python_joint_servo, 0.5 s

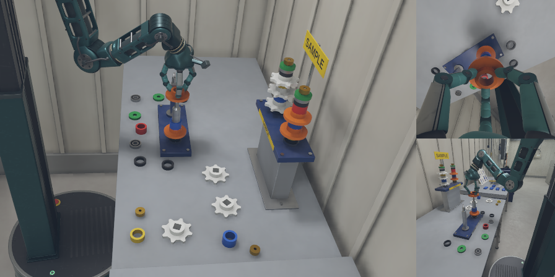R joints 28 7 122 30 -99 142, 413 -113 237, 0 0 -100, -92 -39 0, 38, tips 0 -27 152, 25 14 152, -23 13 152. Torso joints 831. Base. Camera 158 -1297 995, 24 75 -62, 97 -24 9
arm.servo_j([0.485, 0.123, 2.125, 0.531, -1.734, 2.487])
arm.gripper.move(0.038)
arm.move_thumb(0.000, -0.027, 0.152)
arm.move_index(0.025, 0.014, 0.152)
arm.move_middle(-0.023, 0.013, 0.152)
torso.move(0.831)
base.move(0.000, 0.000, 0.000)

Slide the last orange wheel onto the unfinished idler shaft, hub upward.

arm.servo_j([0.474, 0.064, 2.008, 0.511, -1.580, 2.404])
arm.gripper.move(0.022)
arm.move_thumb(0.000, -0.017, 0.148)
arm.move_index(0.014, 0.007, 0.147)
arm.move_middle(-0.010, 0.004, 0.147)
